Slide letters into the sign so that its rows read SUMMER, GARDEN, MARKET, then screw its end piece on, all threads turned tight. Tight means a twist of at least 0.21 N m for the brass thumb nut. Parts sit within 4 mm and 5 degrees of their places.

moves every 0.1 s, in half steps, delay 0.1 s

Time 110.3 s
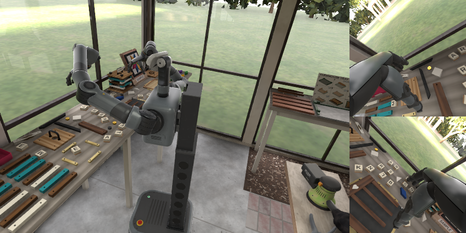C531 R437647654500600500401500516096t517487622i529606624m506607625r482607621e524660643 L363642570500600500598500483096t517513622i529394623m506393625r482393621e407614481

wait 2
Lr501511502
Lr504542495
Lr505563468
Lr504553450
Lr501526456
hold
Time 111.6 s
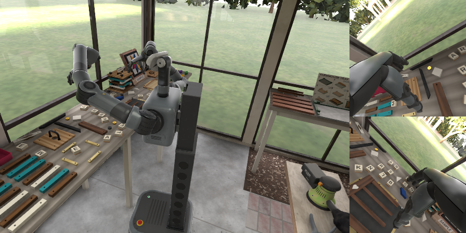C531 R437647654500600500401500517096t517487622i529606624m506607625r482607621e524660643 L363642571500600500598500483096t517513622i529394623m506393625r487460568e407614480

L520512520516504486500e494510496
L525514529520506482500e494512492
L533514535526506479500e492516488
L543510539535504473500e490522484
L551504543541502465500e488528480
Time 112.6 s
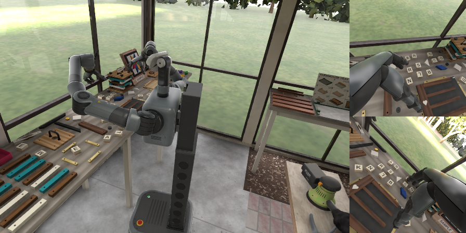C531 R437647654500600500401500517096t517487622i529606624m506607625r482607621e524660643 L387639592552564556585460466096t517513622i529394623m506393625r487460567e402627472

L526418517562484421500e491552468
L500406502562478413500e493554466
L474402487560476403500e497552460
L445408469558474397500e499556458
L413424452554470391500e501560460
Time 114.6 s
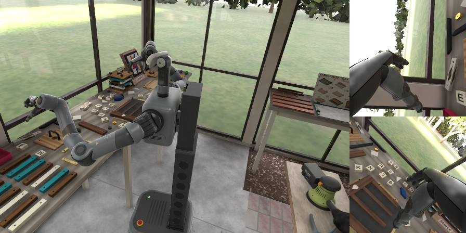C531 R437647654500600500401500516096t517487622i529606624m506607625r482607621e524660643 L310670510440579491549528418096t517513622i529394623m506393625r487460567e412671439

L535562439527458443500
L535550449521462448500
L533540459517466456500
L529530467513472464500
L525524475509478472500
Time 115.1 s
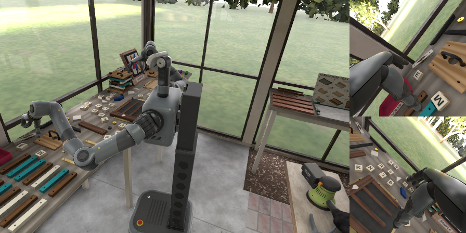C531 R437647654500600500401500516096t517487622i529606624m506607625r482607621e524660643 L320686496487599497584510447096t517513622i529394623m506393625r487460567e415674436

L518516480506484480500
L512510488504490488500
hold
hold
L500502500498500500500t500499500m500501500
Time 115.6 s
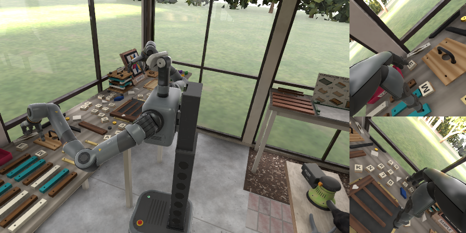C531 R437647654500600500401500516096t517487622i529606624m506607625r482607621e524660643 L324689492500600501590500456096t517513622i529394623m506393625r487460567e416675435

L500520500t500494502i499506501m500506500
L500542500t500489502i499511501m500512500
L500572498t500486502i499511501m500512500
L500590498500500500500t500489500i499512500m500512500
L502582500t500491499i499512500m500512500
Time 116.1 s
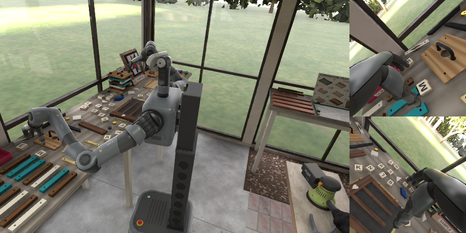C531 R437647654500600500401500517096t517487622i529606624m506607625r482607621e524660643 L324700492500600500590500456079t517501624i528405625m506405625r487460567e419680435

L500558500t500491499i499511500m500512500
L500530500t500497500i500501500m500502500
Lt500485500i500506500m500506499r500500498
L502498500500500500500t500496500i500503500m500503500r500500499
Lt500490499i500506499m500506499r500500499
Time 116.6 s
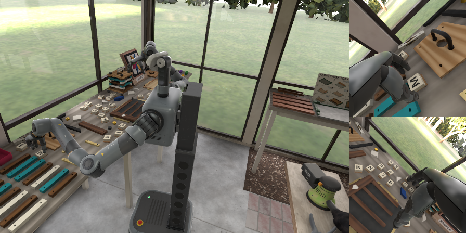C531 R437647654500600500401500517096t517487622i529606624m506607625r482607621e524660643 L324711492500600500590500456053t517487624i527417625m506417624r487460566e420683435

L500500500t500502500i500501500m500501501r500500501
L498510504i500499500
L496520508
L496530508
L498534504t500497500i500503500m500503500
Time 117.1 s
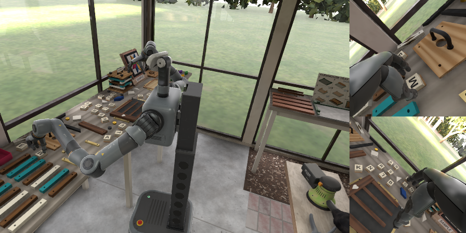C531 R437647654500600500401500517096t517487622i529606624m506607625r482607621e524660643 L324713493500600500590500456051t517487624i527419625m506419625r487460567e420684436

L500534502t500495500i500505500m500506500
L500528500
L500516500t500496500i500505500m500506500
Lt500496500i500505500m500506500
Lt500496500i500505500m500506500
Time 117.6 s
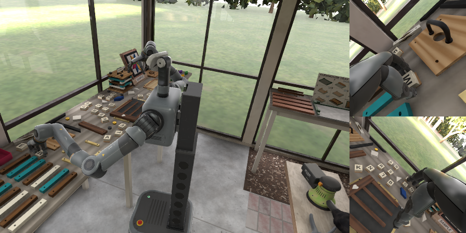C531 R437647654500600500401500517096t517487622i529606624m506607625r482607621e524660643 L324720494500600500590499456041t517482624i526424625m506425625r487460567e421686437

Lt500501500i500505500m500501500
Lt500499500i500501500m500502499
Lt500491498i500503499m500505498r500500499
L500496498t501482496i500506498m500508497r500500497
L500482500t502478495i499509498m500510497
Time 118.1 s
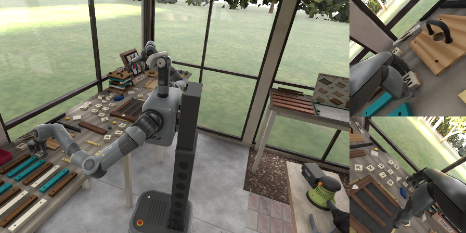C531 R437647654500600500401500517096t517487622i529606624m506607625r482607621e524660643 L324720494500600500590500456036t517481624i526428625m506429625r487460566e421686437

L500464500r500500497
L500442500m500511497r500500497
L502432500i499510498r500500497
L502446500r500500497
L502468498
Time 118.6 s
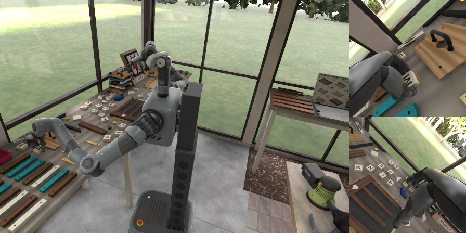C531 R437647654500600500401500516096t517487622i529606624m506607625r482607621e524660643 L324708494500600500590500456034t517480623i526428624m506429625r487460561e419682436

L502488498i499509498r500500497
hold
hold
L502498500r500499499
R500492500e500492500 L502492500e500488496
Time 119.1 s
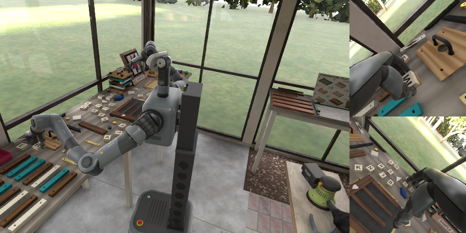C531 R437647654500600500401500517096t517487622i529606624m506607625r482607621e524660643 L324705493500600500590500456034t517480623i526428624m506429625r487460558e419682436

R500478500e500480500 L500480500e500476498
R502464498e500466500 L500464500r500499499e500464500
R502454498e500456500 L500454500e498456500
R500446500e496450502 L500444500e496452500
R500450500e496454502 L500450500e498456500
